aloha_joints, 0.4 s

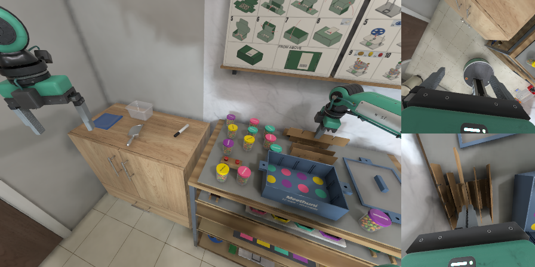R joints 90 72 -91 80 -94 83 -53, 607 -606 115, 10 -6 -99, -87 48 -12, 2. L joints 129 55 -106 110 116 -98 53, 500 283 334, 0 0 -100, 0 -100 0, 110. Torso joints 623. Base. Camera 139 -13 574, 76 -10 -64, -14 -99 0
[2.250, 0.960, -1.852, 1.915, 2.023, -1.711, 0.931, 1.00, 1.563, 1.255, -1.583, 1.394, -1.644, 1.456, -0.923, 0.02, 0.623, 0.000, 0.000, 0.000]

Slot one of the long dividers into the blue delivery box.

[2.250, 0.960, -1.852, 1.914, 2.023, -1.711, 0.931, 1.00, 1.575, 1.368, -1.555, 1.698, -1.633, 1.532, -0.672, 0.00, 0.623, 0.000, 0.000, 0.000]
